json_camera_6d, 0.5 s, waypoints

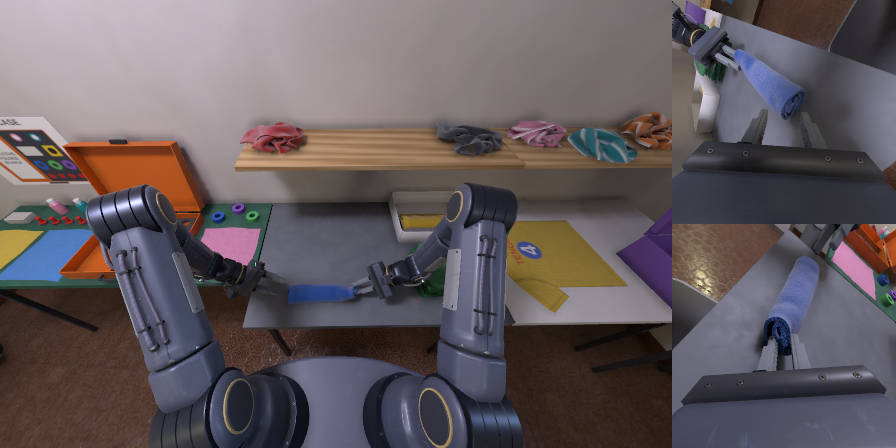R 72 224 783, -80 41 44, -39 -91 15, 18. L -198 210 759, 78 41 47, -57 77 29, 46. Base. Head 0 48. Camera 773, 0 -67 -74
{"right": {"position": [0.072, 0.224, 0.783], "rotation": [-0.461, 0.048, -0.886, -0.387, -0.909, 0.152], "gripper": 0.018}, "left": {"position": [-0.198, 0.210, 0.759], "rotation": [0.244, 0.497, -0.833, -0.572, 0.767, 0.290], "gripper": 0.046}, "base": [0.000, 0.000, 0.000], "head": [0.002, 0.837]}

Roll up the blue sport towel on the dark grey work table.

{"right": {"position": [0.072, 0.224, 0.783], "rotation": [-0.461, 0.047, -0.886, -0.386, -0.910, 0.152], "gripper": 0.017}, "left": {"position": [-0.200, 0.206, 0.755], "rotation": [-0.303, 0.909, -0.287, -0.571, 0.067, 0.818], "gripper": 0.053}, "base": [0.000, 0.000, 0.000], "head": [0.005, 0.836]}
